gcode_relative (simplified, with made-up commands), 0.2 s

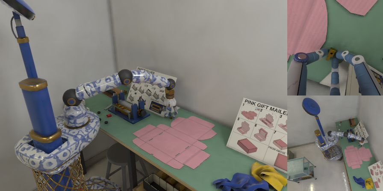R 553 -400 27, 7 5 -100, 16 99 6, 19, tips 0 -29 147, 10 6 147, -10 6 146. Base. Camera -823 -1084 915, 76 49 -43, 52 -85 -6

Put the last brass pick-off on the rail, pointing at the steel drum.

G91 G1 X0.0 Y-0.3 Z-8.9 A0.0 B0.0 C0.0 S18.4
